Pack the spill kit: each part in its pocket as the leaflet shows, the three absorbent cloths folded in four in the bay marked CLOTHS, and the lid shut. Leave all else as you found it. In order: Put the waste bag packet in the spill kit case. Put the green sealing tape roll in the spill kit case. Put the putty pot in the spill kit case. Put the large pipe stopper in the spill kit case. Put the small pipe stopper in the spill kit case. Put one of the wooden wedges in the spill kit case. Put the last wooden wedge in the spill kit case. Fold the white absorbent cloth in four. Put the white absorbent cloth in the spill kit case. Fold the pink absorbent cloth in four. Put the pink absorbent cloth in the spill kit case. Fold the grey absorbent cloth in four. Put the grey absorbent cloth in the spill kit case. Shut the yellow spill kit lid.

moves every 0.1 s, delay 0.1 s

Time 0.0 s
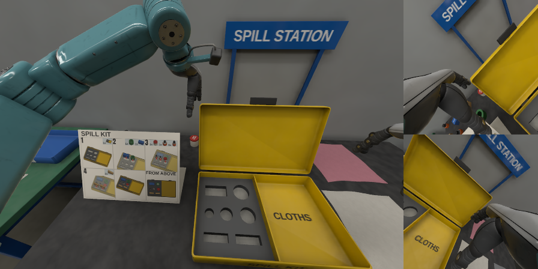C537 R597557297500600500517500599096t515488623i521606624m504606625e633552230 L494544347500600500483500402096t515512623i521394624m504394625e423523309

hold
R500498500e500496499 L500497500
R500492499e500489496 L500491499e504502501
R500484499e500480494 L500484499e506500502
R500478499e500474494 L500478499e507493500
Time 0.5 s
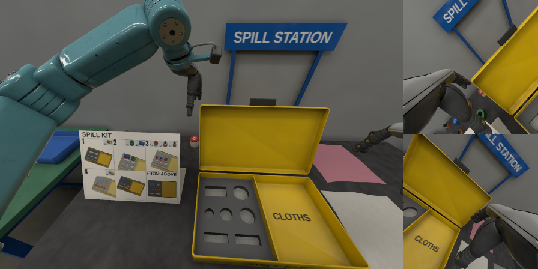C537 R597557298500600500517500599096t515488623i521606624m504606625e633553230 L494544348500600500483500402096t515512623i521394624m504394625e424526310

R500473499e499474498 L500473499e508488499
R500471500e498474501 L500472500e508486498
R500474501e499475500 L500474500e507484498
R500479500e499479498 L500480500e504486498
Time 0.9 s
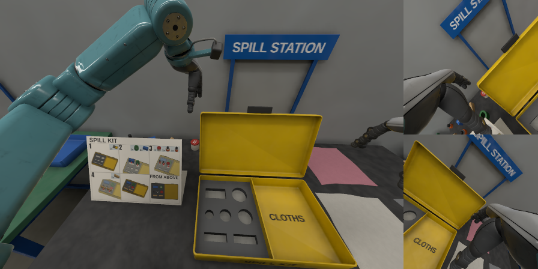C537 R598555300500600500517500599096t515488623i521606624m504606625e633551232 L495542351500600500483500402096t515512623i521394624m504394625e428531312

R500480500e499479497 L500481500e504487498
R500478500e499477497 L500478501e505485498
R500478500e499476497 L500478501e506485498
R500478501e499476497 L500479501e506486498
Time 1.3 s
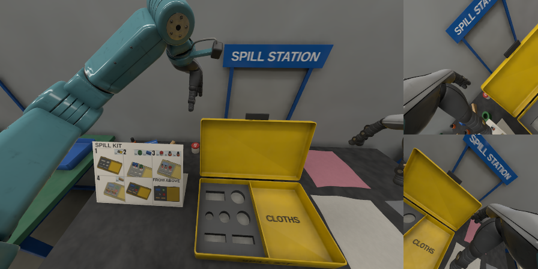C537 R598556303500600500517500599096t515488623i521606624m504606625e633551234 L495542353500600500483500401096t515512623i521394624m504394625e430534314

R500482501e500477495 L500483500e506489498
R500488501e500481494 L501488500e506494499
Re500490496 Le505501500
hold
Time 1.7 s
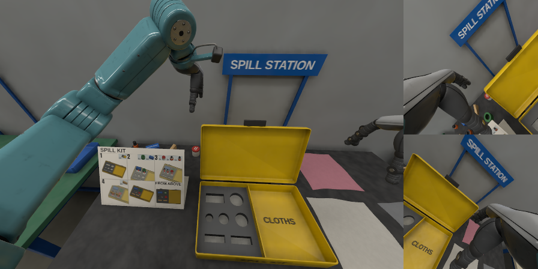C537 R598558305500600500517500599096t515488623i521606624m504606625e633550234 L495545355500600500483500401096t515512623i521394624m504394625e433538315

L500500501
hold
hold
R500499500
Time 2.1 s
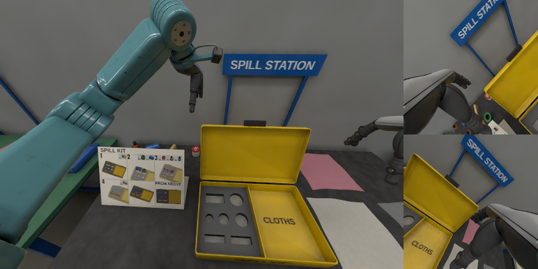C537 R598558305500600500517500599096t515488623i521606624m504606625e634550234 L495545355500600500483500401096t515512623i521394624m504394625e434538315

B499502495
B499506486
B498511475
B497515465
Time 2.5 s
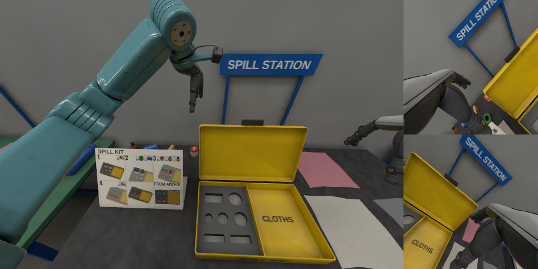C537 R598558305500600500517500599096t515488623i521606624m504606625e634550235 L495545355500600500483500401096t515512623i521394624m504394625e433538314

B497519457
B496522449
B496525441
B496528435
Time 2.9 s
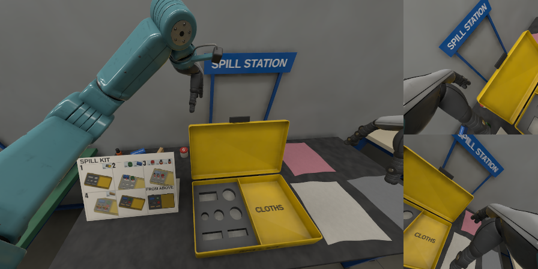C537 R598558305500600500517500599096t515488623i521606624m504606625e634550237 L495545355500600500483500401096t515512623i521394624m504394625e433538313

B495530430
B495532426
B495533424
B495534423
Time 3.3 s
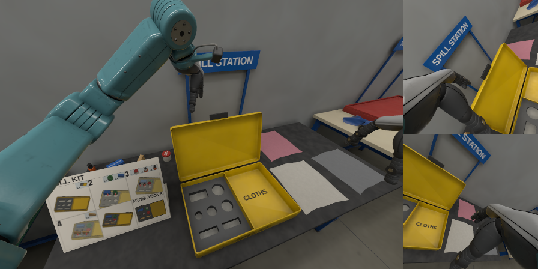C537 R598558305500600500517500599096t515488623i521606624m504606625e635550238 L495544355500600500483500401096t515512623i521394624m504394625e433538313

B495533422
B495533423
B495532426
B496530431
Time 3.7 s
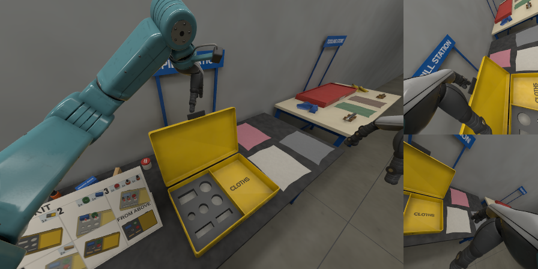C537 R598558305500600500517500599096t515488623i521606624m504606625e635550238 L495544355500600500483500401096t515512623i521394624m504394625e433538313

B496527436
B496525442
B496522449
B497518458
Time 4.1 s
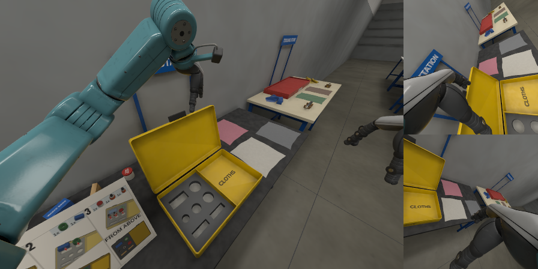C537 R598558305500600500517500599096t515488623i521606624m504606625e634550236 L495545355500600500483500401096t515512623i521394624m504394625e433538313

B498514467
B498510476
B498506486
hold
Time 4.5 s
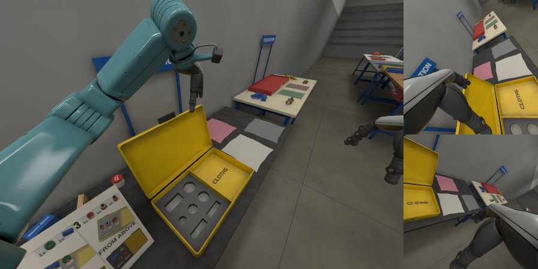C537 R598558305500600500517500599096t515488623i521606624m504606625e634550234 L495545355500600500483500401096t515512623i521394624m504394625e434538314

hold
hold
hold
hold
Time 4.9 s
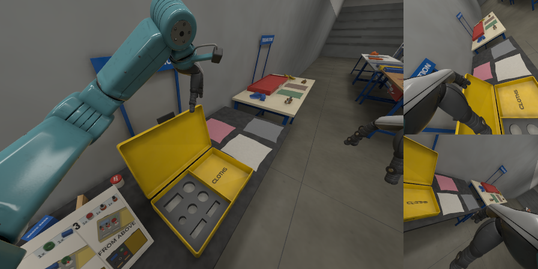C537 R598558305500600500517500599096t515488623i521606624m504606625e633550234 L495545355500600500483500401096t515512623i521394624m504394625e434538315

L494500498500499500500t500499500i500501500m500501500
L488501497500497500500t500494501i500506501m500507500e486497498
L477502495500494500500t500489501i500511501m500512500e475493496
L466503492500491500500t500486501i500513501m500512500e466490493
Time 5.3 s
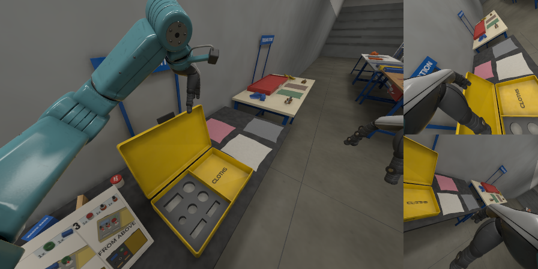C537 R598558305500600500517500599096t515488623i521606624m504606625e633550234 L492545354500600500486500401094t515508624i521399625m504398625e431538314

L457504489500489500500t500494500i500505500m500505500e457486488
Re500498499 L452504488500488500500t500495500i500504500m500505500e452483482
L450504488499487500500t500496500m500502500e452483478
L450504488499487500500t500487500i500508500m500505500e454483474
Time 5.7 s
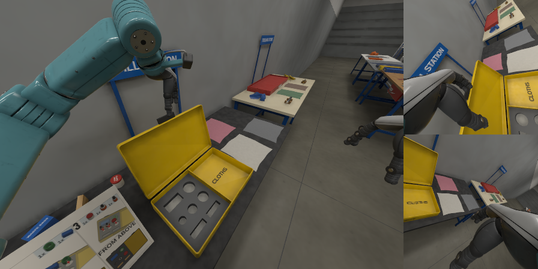C537 R598558305500600500517500599096t515488623i521606624m504606625e634549234 L473547350500600501502501400074t515497624i521409626m504408625e413533309

L450504488499487500500t500497500i500501500m500501500e458486472
L450504488499487500500t500503500m500501500e462493472
L450504488500488500500
L450504488500488500500
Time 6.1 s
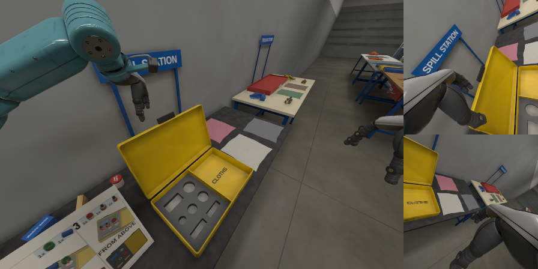C537 R598558305500600500517500599096t515488623i521606624m504606625e633549234 L452548345500600500522500402068t515494625i521411626m504410625e395528298

L450505488499487500500
L450505488499487501500
L451505488500487501500
L451504488500487501500
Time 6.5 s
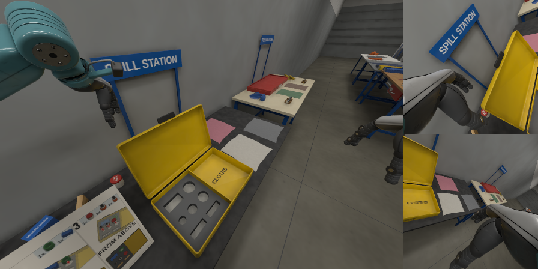C537 R598558305500600500517500599096t515488623i521606624m504606625e633549234 L430551339500600500539500408070t515496625i521411626m504410625e382531286

L450505488500487500500
L450506488500487500500
L451508487499487500500
L452509486499487501500
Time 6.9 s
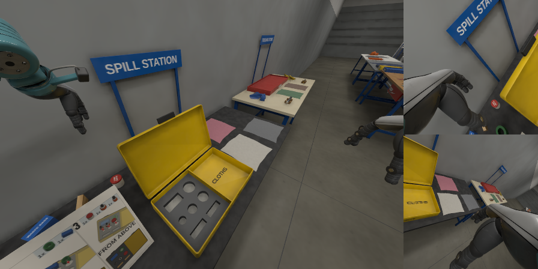C537 R598558305500600500517500599096t515488623i521606624m504606625e634549234 L409553334501600500556500417070t515496625i521410626m504410625e373536272

L452510486500487501500
L452511485500487500500
L452513484500487500500
L453514484500488501500
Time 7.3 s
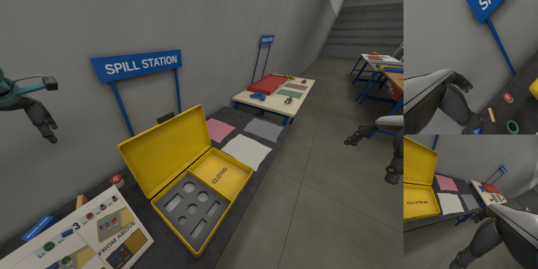C537 R598558305500600500517500599096t515488623i521606624m504606625e633549234 L388557328501600500571500430070t515496625i521410626m504410625e368539257

L454516483500488501500
L455517483500488500500
L456519482500487500500e498506471
L456520482500488500500e500506474
